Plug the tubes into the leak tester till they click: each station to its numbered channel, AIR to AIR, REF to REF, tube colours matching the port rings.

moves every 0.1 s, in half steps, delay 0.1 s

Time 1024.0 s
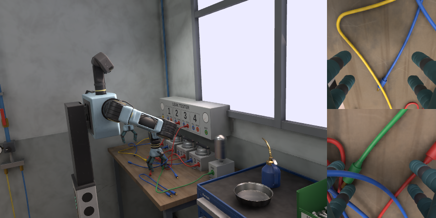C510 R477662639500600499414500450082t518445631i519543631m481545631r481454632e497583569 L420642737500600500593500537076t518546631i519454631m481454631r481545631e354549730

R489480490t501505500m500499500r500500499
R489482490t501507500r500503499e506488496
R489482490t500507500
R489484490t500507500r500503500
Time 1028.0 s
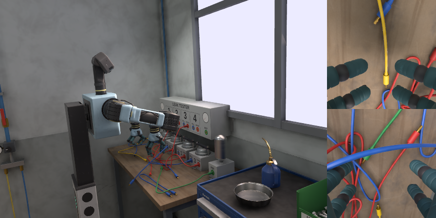C510 R477636639500600500413500450071t518456631i519543631m481545631r481456631e501572567 L441642697499600500583500556027t519521609i519478609m481479608r481521609e376570734

Lt500499501i500502501m500500501r500499501
Lt500500501i500501500m500501500r500499500
Rt501500500 Lt500501502i500498502m500498502r500502502
Lr500502501
hold
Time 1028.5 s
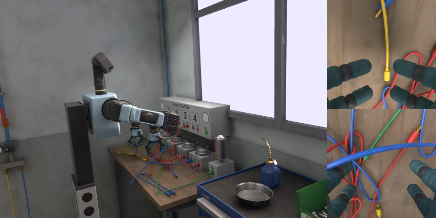C510 R477636639500600500413500450071t518456631i519543631m481545631r481456631e501572567 L441642695500600500582500557022t519520609i519481608m481482608r481518608e378571734

hold
L500498496
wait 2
Rt500500499
Lm500499500
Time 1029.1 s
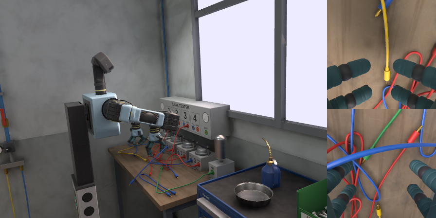C510 R477636639500600500413500450071t519456631i519543631m481545631r481456631e501572567 L442642695500600500582500557023t519520609i519481609m481481609r481520609e378571734

hold
hold
B502500500
B509502499
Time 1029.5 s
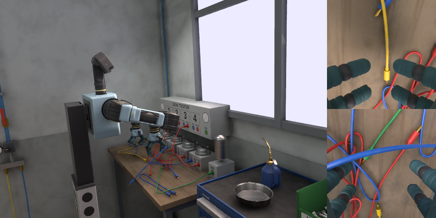C510 R477636639500600500413500450071t519456630i519543631m481545631r481456631e501572567 L442642695500600500582500557023t519520609i519481609m481480609r481520609e378571734

B517503498
Rt500500501 B519504497
B512502499
L499500497
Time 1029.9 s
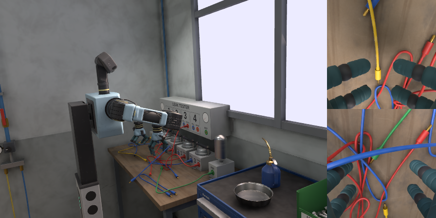C510 R483637642500600500413500451071t519456631i519543631m481545631r481456631e505572569 L448643699499600500583500556023t519520609i519481609m481480609r481520609e383571737

hold
hold
hold
hold
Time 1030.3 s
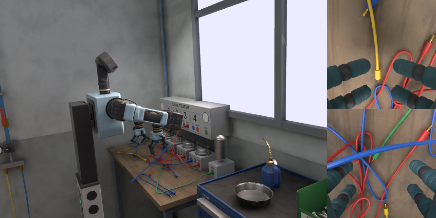C510 R482636641501600500413501451071t519456631i519543631m481545631r481456631e506571570 L446642698500600500583500556023t519520609i519481609m481480609r481520609e384571738

Rt500499500
hold
hold
hold
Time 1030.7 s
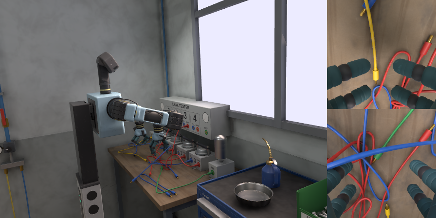C510 R483637642500600500413500451072t519456631i519543631m481545631r481456631e506572570 L448643699500600500583500556023t519520609i519481609m481480609r481520609e384571738

Rt500500499
L503504493
L512522470
L523544442
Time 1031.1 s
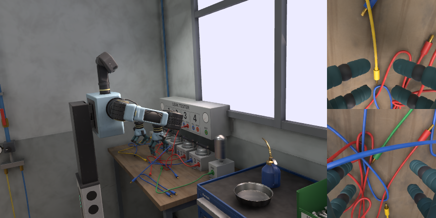C510 R482636642500600500413500451072t519456631i519543631m481545631r481456631e506572570 L447643698500600500583500556023t519520609i519481609m481480609r481520609e384571738

L529560421
L532562415501500498500
Rt500501500 L524544436
L512524461
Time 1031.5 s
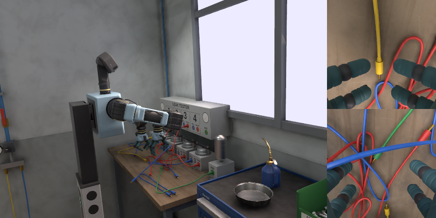C510 R483636642500600500413500451072t519456630i519543631m481545631r481456631e506572570 L452652687499600500583500556023t519520609i519481609m481480609r481520609e393580735

Rt500501501 L503508484
hold
hold
hold
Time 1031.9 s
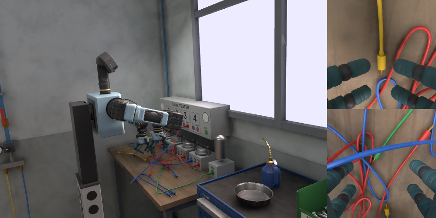C510 R482636642500600500413500451071t519457631i519543631m481545631r481456631e506572570 L453654684500600500583500556023t519520609i519481609m481480609r481520609e396584733

Rt500499500 L495522502500498500500
L490542506502498501500
L487562509
L484566510504498502500
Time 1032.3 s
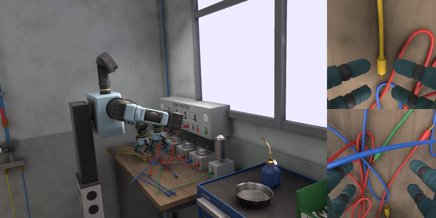C510 R483636642500600500413500451071t519456631i519543631m481545631r481456631e506572570 L452657685500600501582500557023t519520609i519481609m481480609r481520609e396584732

L488560507502498501500
L490552502
L487538494
Rt500500499 L484526488
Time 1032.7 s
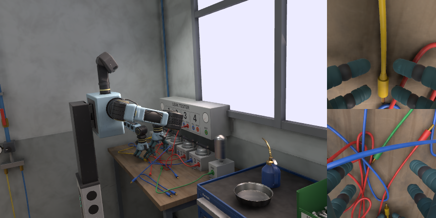C510 R482636642500600500413500451071t519456631i519543631m481545631r481456631e506572570 L451667686499600501582500558023t519520609i519481609m481480609r481520609e395587731

L489518490
L497516496
L502512501
hold
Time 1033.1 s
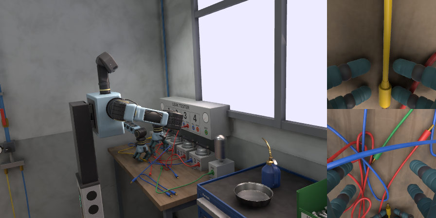C510 R482636642500600500413500451071t519456631i519543631m481545631r481456631e506572570 L449670685499600501582500558022t519519609i519481609m481480608r481519608e394588730

Lt500495500i500505500m500504501r500496501
hold
Lm500504501r500496501
Lt500496501i500504501m500504501r500496501
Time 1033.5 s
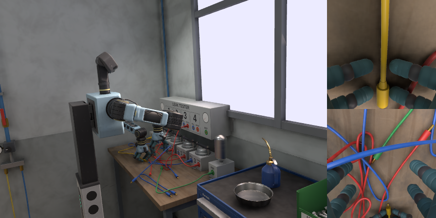C510 R483637642500600500413500451071t519456630i519543631m481545631r481456631e506572570 L450670686500600501582500558014t519515608i519484608m481483608r481516608e395588730

Rt500500501 Lt500496501i500504501m500504501r500496501
Lt500496501i500504501m500504501r500496501
Lt500495501i500504501m500498501r500502501
Lt500495501i500505501m500498501
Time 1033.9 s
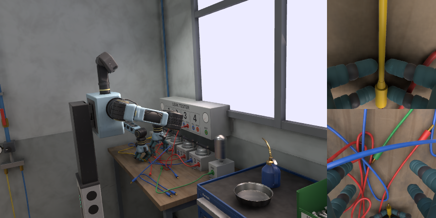C510 R482636642500600500413500451071t518456631i519543631m481545631r481456631e506572570 L450670686500600501582500558005t519510609i519489609m481486608r481514608e395588730

Lt500495500i500505500
Lt500497498i500505497m500505498r500495498
Lt500490491i500516487m500516488r500483488
Lt500484484i500523475m500524477r500476477
